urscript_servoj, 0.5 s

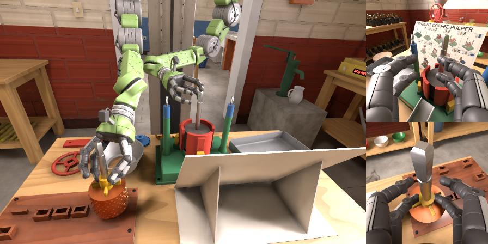R joints -5 1 42 38 138 39 -60, 712 -221 147, 76 -23 -60, -29 -96 0, 43, tips 19 -30 147, 18 30 146, -18 19 148, -18 -21 148. L joints -61 -23 47 60 62 117 -34, 447 42 243, 80 57 -19, 57 -82 -4, 34, tips 18 25 147, 18 -24 147, -18 -25 147, -18 25 147. Torso joints 795. Base. Camera 1051 -90 490, -85 14 -50, 13 99 5
servoj([-0.0787, 0.0233, 0.7264, 0.6569, 2.4154, 0.6791, -1.0417]) # right
rq_move(167) # right
set_thumb([0.019, -0.030, 0.147]) # right
set_index([0.018, 0.030, 0.146]) # right
set_middle([-0.018, 0.019, 0.148]) # right
set_ring([-0.018, -0.021, 0.148]) # right
servoj([-1.0670, -0.3930, 0.8250, 1.0402, 1.0896, 2.0393, -0.5996]) # left
rq_move(186) # left
set_thumb([0.018, 0.025, 0.147]) # left
set_index([0.018, -0.024, 0.147]) # left
set_middle([-0.018, -0.025, 0.147]) # left
set_ring([-0.018, 0.025, 0.147]) # left
set_torso([0.795])
set_base([0.000, 0.000, 0.0000])

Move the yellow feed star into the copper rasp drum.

servoj([-0.0793, 0.0203, 0.7293, 0.6590, 2.4159, 0.6807, -1.0432]) # right
set_middle([-0.018, 0.012, 0.145]) # right
set_ring([-0.018, -0.013, 0.146]) # right
servoj([-1.0963, -0.1824, 0.6842, 0.8388, 0.8967, 2.0612, -0.4596]) # left
set_index([0.018, -0.025, 0.147]) # left
